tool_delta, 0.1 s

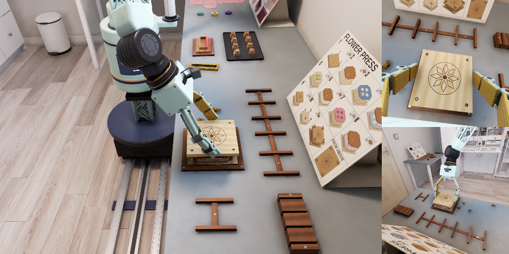R 43 611 668, 54 84 -1, -1 -1 -100, 149. Base. Camera 674, -3 65 76, 100 4 0

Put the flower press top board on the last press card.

R495500506500500500492 B500500500
